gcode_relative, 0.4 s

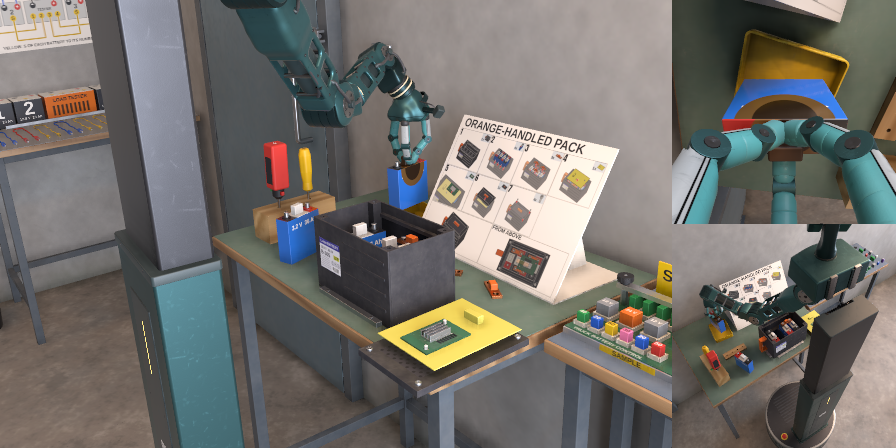R 546 275 165, 0 0 -100, -96 28 0, 5, tips 0 -6 151, 5 3 151, -18 11 152. Base. Camera -382 -1100 630, 43 83 -35, 87 -48 -7

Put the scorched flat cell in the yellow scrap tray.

G91 G1 X-1.8 Y-6.8 Z-21.9 A0.0 B1.2 C0.0 S34.9
